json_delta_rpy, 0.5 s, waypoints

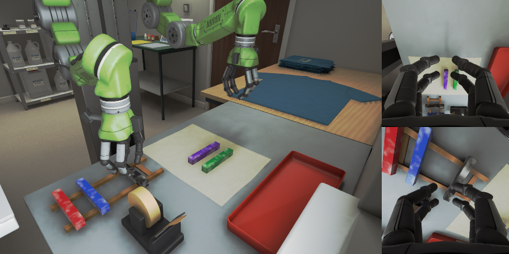R 432 -249 78, 0 1 -100, -52 86 1, 29, tips 18 -23 146, 18 23 147, -18 23 147, -18 -22 146. L 471 170 167, 0 0 -100, 100 0 0, 23, tips 18 20 147, 18 -19 146, -18 -19 146, -18 19 146. Base. Camera 849 -459 425, -60 64 -48, 72 69 1

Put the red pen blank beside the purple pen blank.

{"right": {"position": {"x": -27.5, "y": -145.5, "z": 6.7}, "rotation": {"roll": -0.6, "pitch": 0.3, "yaw": -32.2}, "thumb": {"thumb_x": 0.0, "thumb_y": -0.1, "thumb_z": 0.0}, "index": {"index_x": 0.0, "index_y": -0.5, "index_z": -0.1}, "middle": {"middle_x": 0.0, "middle_y": -0.4, "middle_z": -0.1}, "ring": {"ring_x": 0.0, "ring_y": -0.1, "ring_z": -0.1}}, "left": {"position": {"x": 0.2, "y": -0.5, "z": 0.0}, "rotation": {"roll": 0.1, "pitch": 0.0, "yaw": 0.0}, "grip": 0.19, "thumb": {"thumb_x": 0.0, "thumb_y": 0.1, "thumb_z": 0.0}, "index": {"index_x": 0.0, "index_y": -0.3, "index_z": 0.1}, "middle": {"middle_x": 0.0, "middle_y": -0.3, "middle_z": 0.1}, "ring": {"ring_x": 0.0, "ring_y": 1.0, "ring_z": -0.1}}, "base": {"forward": -0.1, "left": 0.0, "turn_left": 0.0}}
